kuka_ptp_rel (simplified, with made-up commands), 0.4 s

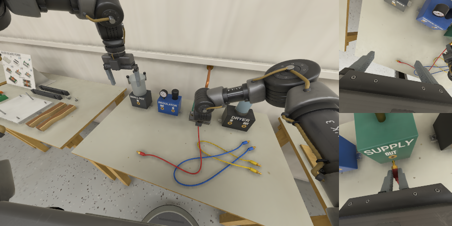R joints 101 7 -122 96 -64 -26 10, 622 -117 905, 55 -11 -83, -19 -98 0, 15. L joints 134 20 -131 81 -74 44 142, 576 262 1170, 0 0 -100, 0 -100 0, 110. Torso joints 732. Base. Camera 132 9 1431, 71 8 -70, 11 -99 0

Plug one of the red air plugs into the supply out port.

R: PTP_REL {A1 -0.38, A2 0.20, A3 -0.06, A4 -2.69, A5 1.04, A6 0.83, A7 -2.32}
R: GRIP(0.0)
L: PTP_REL {A1 0.03, A2 0.02, A3 0.04, A4 0.08, A5 -0.01, A6 -0.02, A7 0.06}
